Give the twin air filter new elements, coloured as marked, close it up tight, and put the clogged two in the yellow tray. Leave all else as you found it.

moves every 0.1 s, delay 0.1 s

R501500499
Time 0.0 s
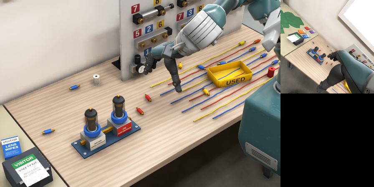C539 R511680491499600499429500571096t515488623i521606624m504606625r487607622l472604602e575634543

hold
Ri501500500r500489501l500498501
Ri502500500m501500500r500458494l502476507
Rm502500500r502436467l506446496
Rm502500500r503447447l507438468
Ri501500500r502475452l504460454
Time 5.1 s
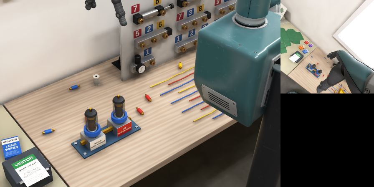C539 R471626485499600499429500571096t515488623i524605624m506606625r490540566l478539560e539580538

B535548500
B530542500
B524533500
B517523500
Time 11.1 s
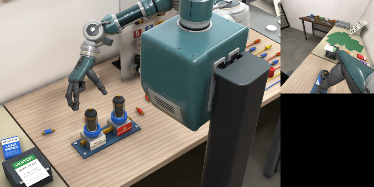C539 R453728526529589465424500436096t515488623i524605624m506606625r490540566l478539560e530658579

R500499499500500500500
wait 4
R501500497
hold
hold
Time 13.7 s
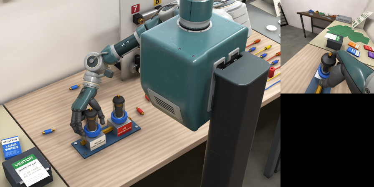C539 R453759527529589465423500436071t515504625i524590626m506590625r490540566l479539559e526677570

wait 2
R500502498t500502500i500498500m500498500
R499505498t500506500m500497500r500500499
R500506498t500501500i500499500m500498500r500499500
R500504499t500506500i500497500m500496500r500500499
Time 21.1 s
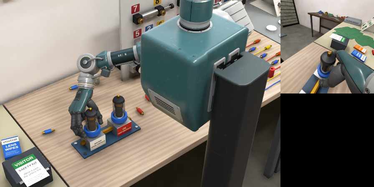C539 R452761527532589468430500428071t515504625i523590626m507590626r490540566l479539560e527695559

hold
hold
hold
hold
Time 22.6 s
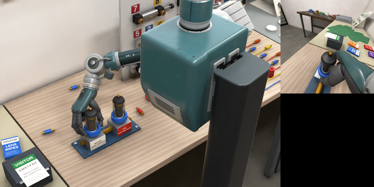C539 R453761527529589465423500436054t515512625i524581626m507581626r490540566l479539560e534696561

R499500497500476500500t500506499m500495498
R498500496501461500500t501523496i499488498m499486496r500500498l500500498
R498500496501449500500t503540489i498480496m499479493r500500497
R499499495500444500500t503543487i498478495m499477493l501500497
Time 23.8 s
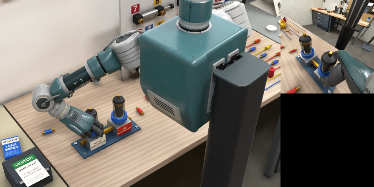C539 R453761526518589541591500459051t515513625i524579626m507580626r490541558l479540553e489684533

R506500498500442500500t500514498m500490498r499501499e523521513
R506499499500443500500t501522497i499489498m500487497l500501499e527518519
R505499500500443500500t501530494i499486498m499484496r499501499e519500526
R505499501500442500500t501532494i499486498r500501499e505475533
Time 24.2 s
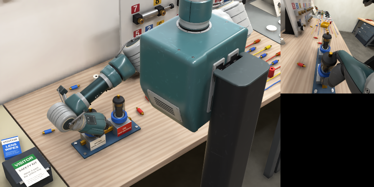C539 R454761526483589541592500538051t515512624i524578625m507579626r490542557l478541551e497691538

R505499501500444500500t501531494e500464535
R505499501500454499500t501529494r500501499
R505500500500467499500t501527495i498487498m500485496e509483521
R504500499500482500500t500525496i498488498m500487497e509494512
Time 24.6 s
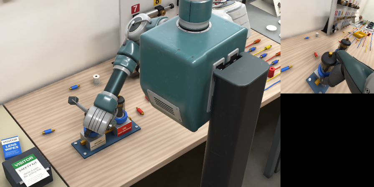C539 R454761527459589520544500590051t516512625i524578626m506579626r490543556l478541551e499680551

Rt499524496i499489498
Rt498523496i499490498m500489497
Rt498522496
Rt498516498i499493499m500492498
Rt499505500i500497500m500497500
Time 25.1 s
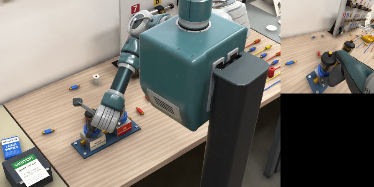C539 R454761527457589516534499594053t517511625i524579625m507579626r490543556l478542551e501678554

R502499498t500499500i500501500m499500500
Rt500499500i500501500m500501500
R502500498499503500500t500499500i500502500m500502500
R501500497499512500500t499498500i500502500m500502500
R500500497500525500500t499495500i499506500m500506500r500499501l500499501
R497500496500540500500t498492500i499509500m500509500r500497503l500499504
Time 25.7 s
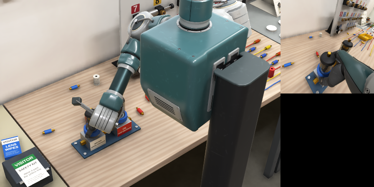C539 R454761527459589520544500590058t517509625i524581626m506581626r490543556l478542551e501679553

R495500495500551500500t498495500r500498506l500499503
R494499495500556500500r500499504l501499506e493527465
R495500497501557500500r500500503l501499504e489516468
R496500499501557500500t500501500r500500502l501499504e485505472
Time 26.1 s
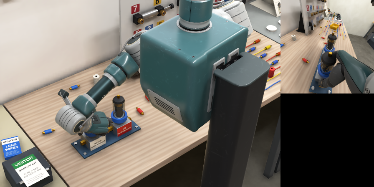C539 R453761526482589541592500539072t515503625i523590626m507590626r490540561l478540556e498689541

R495499500501557500500r500500502e486499476
R496500500500557500500r500500502e487495483
R497500502500557501500r500500502l500500501e488490492
R496499504501557501500r500500502e491487502
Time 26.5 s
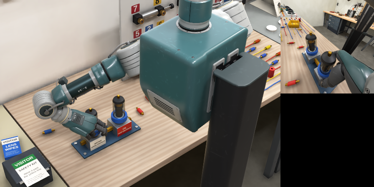C539 R453761526519589541592499460071t515504625i523590626m507590626r490540564l479539559e492690531

R497500504500557501500r500500502e500491512
R498500504500557501500e512497526
R500500505500557501500e527501540
R501500505500557500500e542506548
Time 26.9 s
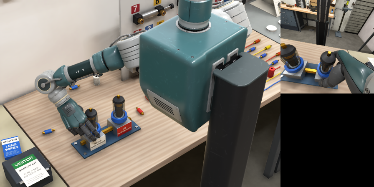C539 R452761526543589515534500406071t515504625i523590626m507590626r490540566l478539559e492687536

R503500505500557500500e556512549
R504500504500557501500e568516545
R504499503500556501500e573516536
R504499501500546501500
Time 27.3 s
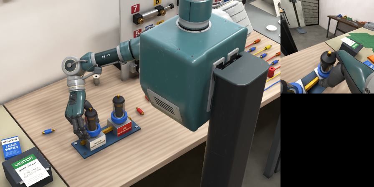C539 R452761527541589480455500411071t515504625i523590626m507590626r490540566l478539559e513691555

R503500500500534500500
R502500498500518500500
R501500498500507500500
hold
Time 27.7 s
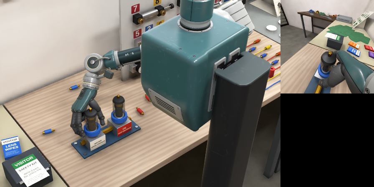C539 R453761527529589465423500436071t515504625i523590626m507590626r490540566l478539559e532694562

hold
Rt500501500i500498500m500497500
Rt500507500i500492500m500492500
Rt500510500i500489500m500488500
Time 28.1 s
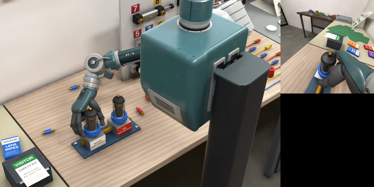C539 R453761527529589464423500436070t515504625i523589626m507589626r490540566l478539559e533694562

R500500498501500500500t500510500i500489500m500489500
Rt500508500i500495500m500494500
R500500499500498500500t500505500m500496499
R500500499500488500500t501523496i499490498m499488496r500500498l500500498
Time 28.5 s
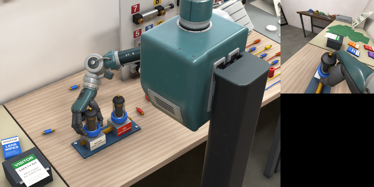C539 R453761527529589465423500436054t515511625i524580626m507580626r490540566l478539559e533694562

R499500498500476500500t503539489i498481496m499480493r500500497l501500497
R498500496501461500500t503543486i498477495m499476492
R498500496500450500500i498476495m500475492r500500497l501501497
R498500495500444500500t501538489i499478496m500477494r500500497
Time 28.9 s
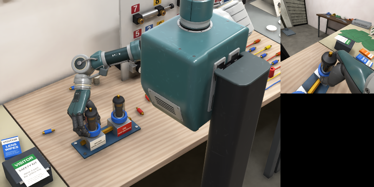C539 R453761527540589479454500411050t517514625i523579625m506580625r490540563l479539557e521693558

R499499495500442500500t500533491i499481497m500480495l500500498
R501499495501442500500t498527494i499485498m499484496r500500497l500500498
R502499495501442500500t497521496i498488498m500487497l500500498
R503499496501442500500t497516498i499491499m500489498r500501497l500501498
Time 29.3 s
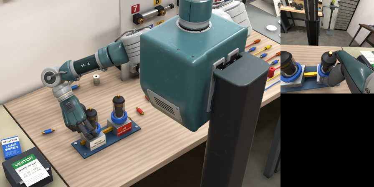C539 R453761526543589514532500405051t517513624i524579625m506580625r490540560l479540554e496686542

R503499496500442500500t497513498i499492499m500491498l500501498
R504499497500442500500t498512499i499493500r500501498e495500492
R505500497500441500500t499516498i499491499m500489498r500501499l500501499e506508502
R506500498500442500500t500524496i499487498m500485497l500501499e515515509
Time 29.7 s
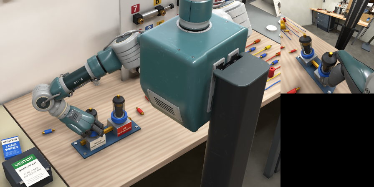C539 R453761526519589541591500459052t515512624i524579626m506580626r490541557l478541552e489684533

R506500498500442500500t501529494i499485497m500483496r499501499e522518513
R505500499500442500500r499501499e524514519
R505499499500442501500t501528495i498487498m499485496r500501499
R505499500500443500500t501527495r500501499e505476532
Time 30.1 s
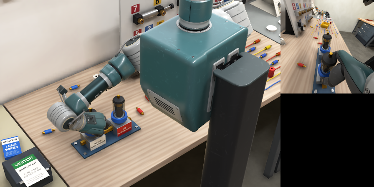C539 R454761526483589542592500539051t515512624i524578625m507579626r490542556l478542551e497690539

R505500501500445500500e501466533
R505500500500454499500t500525496i499488499m500487497
R505500500499466499500t500524496i499489498e508483521
R504500499499482499500t498524496e508493512
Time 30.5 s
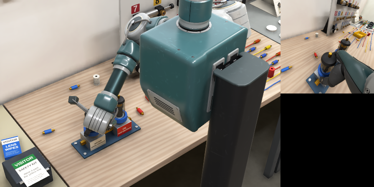C539 R454761527459589520544500590051t517512625i524578626m506579625r490543556l478542551e498680551

Rt498523496i499489498m500488497e505499505
hold
hold
R502500497t498512499i499495500m500494499
R502500497500500500500t499500500i499500500m499500500
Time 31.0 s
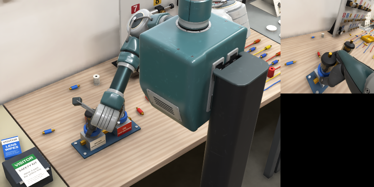C539 R454761527458589516534500594051t517512625i524578625m507578625r490543556l478542551e500678554

Rt500499500i500501500m500501500
R502500497499503500500t500498500i500501500m500501500
R501500497499513500500t499498500i500502500m500502500
R500500496500525500500t499497500i499502500m500502500
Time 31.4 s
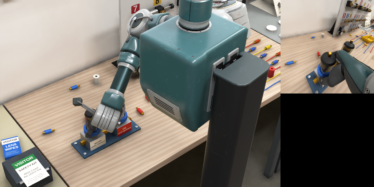C539 R454761527458589516535500594055t518510625i524580626m507580626r490543556l478542551e500678554

R498500496500540500500t498493500i499509500m500508500r500500503l500499503
R495500495500551501500t498494500i500509500m500509500r500499503
R494500496500556501500t498496500r500498507l501498506e495529465
R495500497501557500500t499500500r500499504l500499503e490518467
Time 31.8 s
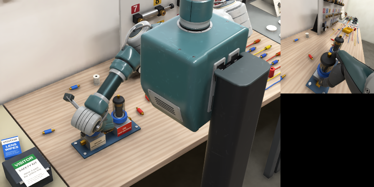C539 R454761526470589534576500565068t516504625i524587626m507587626r490542558l478541553e498686545

R497500499500558499500l500500503e485505472
R495499500500557500500r500500502l500500502
R495500501500557501500e487496483
R497500501501557500500r500500502e487490491
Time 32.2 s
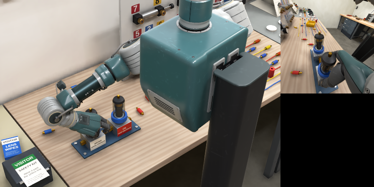C539 R453761526505589545599500489071t515504625i524590626m506590626r490541562l478540557e494690533

R497499503501557500500r500500502l501500501
R497499504501557501500r500500502e500493513
R499500505500557501500e512496528
R499500505500557501500r500499501l500499501e526500539
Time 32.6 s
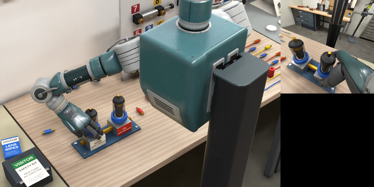C539 R453761526536589527560500420071t515504625i524590626m506590626r490541565l479540558e491687533

R501500505500557501500e542509546
R502500505500557501500
R504500504500557501500
R504500503500555500500
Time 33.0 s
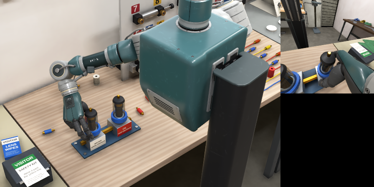C539 R452761527545589493484500401071t515504625i524590626m506590626r490540566l478539559e506690550

R504499501500546500500
R503499500500534501500
R502500498500519501500
hold
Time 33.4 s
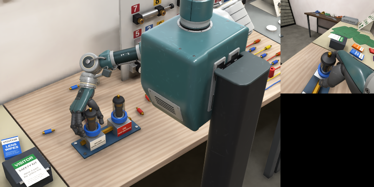C539 R453760527531589467427500432071t515504625i524590626m506590626r490540566l478539559e531695560

hold
hold
Rt500501500i500498500m500498500
Rt500507500i500493500m500492500
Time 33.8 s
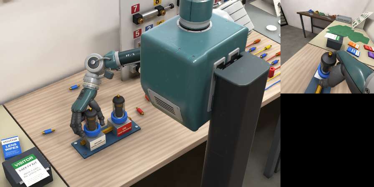C539 R453761527529589465423500436071t515504625i524590626m506590626r490540566l478539559e534696561

Rt500510500i500489500m500488500
Rt500510500i500489500m500488500
Rt500508500i500496500m500494500
R500500499501498500500t500499500m500499499
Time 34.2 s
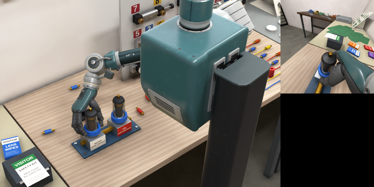C539 R453761527529589465423500436056t515511625i524582626m506582626r490540566l478539559e534696561

R500500499501489500500t501516498i499493499m500491497r500500499l501500499
R499500498500477500500t502533493i498483497m499483495r500500497l501500497
R498500497500461500500t503544486i498477495m499476492
R497499495500449500500t502541487m499477493r500500497
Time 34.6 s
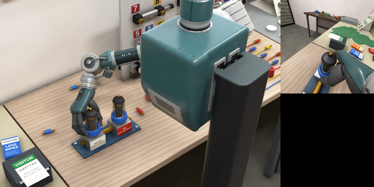C539 R453761527534589470434500425052t516514625i524580625m506581625r490540565l479539558e528695559

R498499495501443500500i498477495m500476493r500500497l501501497
R499499494501442500500t501536490i498479496m500478495
R500499494501442500500t500531492i498482497m500482496r500500497
R501498495500442499500t499525495i498485498m500485497r500501497l500500498
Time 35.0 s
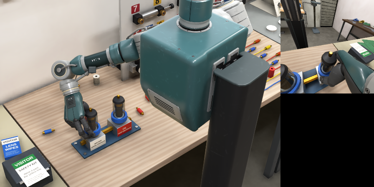C539 R453761527545589501503500400050t517514625i525579625m506580625r490540561l479540555e501688546

R502498496500442500500t498520497i498489499m501488498l500500498
R503499496501442500500t498515498i498491499m501490498r500501497l500500498
R504499496501442500500t497512498i499492499m501491498l500501498
R505499497500442500500t498512498r499501498e505506502
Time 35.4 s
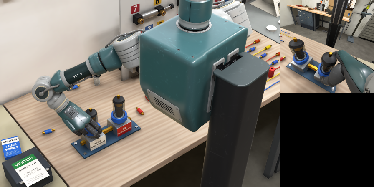C539 R453761526530589533574500433051t516513625i524579626m506580626r490541558l479540553e489684533

R505499498500442500500t499517498i499490499m500488498e514514509
R506499498500442500500t501526495i499486498m500484496r499502499l500501500e522519514
R506499499500442500500t502530494i498484498m500482496e524514519
R505497499500442501500t502531493i498485497l500501500e518499527
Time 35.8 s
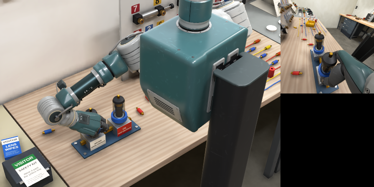C539 R454761526496589545600500509051t514512624i524578626m506580626r490542556l478541551e494688537

R505496500500442501500t502529494m500484496e506476533
R505496501500444500500t501528495i498487498m499485496e501465534
R505495500500454499500t501526495i499488498m499486496
R505495499500467499500t501524496i499490498m500488497e508481521
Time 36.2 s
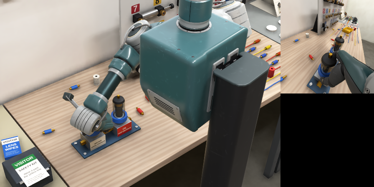C539 R454760527467589531569500572051t515512624i524578625m507579626r490543556l478542551e498682549

R504496498500482500500t501521497i499491499e508492513
Rt501519498m501490498
Rt500518498i499492499
Rt499517498m500491498
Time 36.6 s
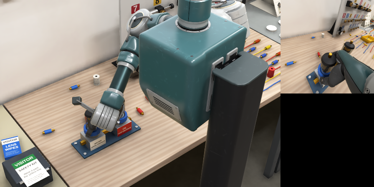C539 R454760527458589516534500594052t516512625i524578626m506579626r490543556l478542551e500678554

Rt499513498i499494499m500493498
R502497497t500504500i500498500m500497500
R502499498t500499500i500501500m500501500
Rt500499500i500501500m500501500
R502499498499503500500t500499500i500502500m500502500
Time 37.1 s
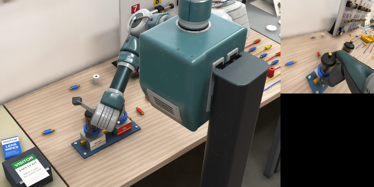C539 R454760527458589516534499594055t516510625i525580626m506580626r490543556l478542551e500678554

R501499497499512500500t500498500i500502500m500502500
R499500496500524500500t499495500i499506500m500506500r500499501l500499501
R497500496500539500500t499492499i499510499m500509499r501497503l500500503
R495500495500551500500t499495499i499508499m500507499r500498506l500499504
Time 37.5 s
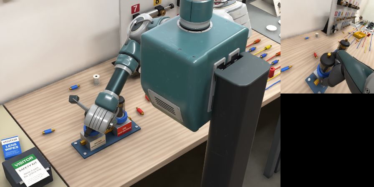C539 R454760526462589524554500584062t516507625i524584626m506584626r490542556l478542552e500680552

R495500496501557500500r500499504l501498506
R496501497501557500500r500500503
R496501498500557500500t500501500r500500502l500499502e487506473
R496500499500557501500r500500502l500500502e486500478
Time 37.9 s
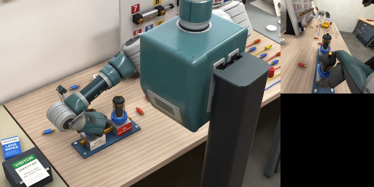C539 R454760526491589544598500520072t515503624i523590625m506590625r490540562l478539558e496690539

R495499501501557501500i500499500r500500502e487495483
R497500502501557500500r500500502e489492491
R497500503500557500500r500500502e492489501
R497500504500557501500r500500502
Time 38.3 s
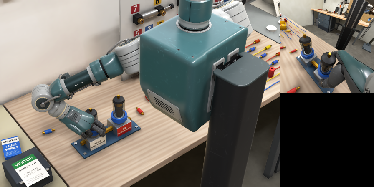C539 R453760526523589539587500451071t515504624i523590625m506590625r490540564l478540559e491689531

R498500505500557501500e512496526
R500500505500557501500e526501540
R501500506501557500500e540504548
R503501505500557500500
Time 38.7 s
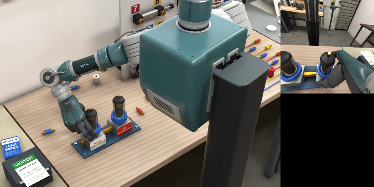C539 R452760526545589506514500401071t515504624i523589625m506590625r490540566l478540559e495687541

R503500504500557501500
R504500503500555501500
R504499501500546501500
R504500500500534501500
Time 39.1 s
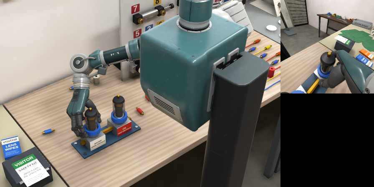C539 R452760527539589476447500415071t515504624i523589625m506590625r490540566l478540559e520692559

R502500499501519500500
R501500498500507500500
hold
hold
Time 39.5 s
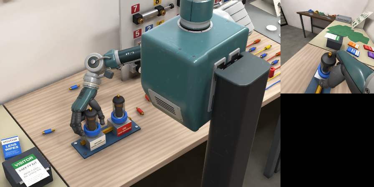C539 R453760527529589465423500437071t515504624i523589625m506590625r490540566l478540559e533693563

Rt500504500i500496500m500497500
R501500499t500510500i500490500m500492500
Rt500513500i500487500m500488500
R500500499501498500500t500502500i500499500m500499500
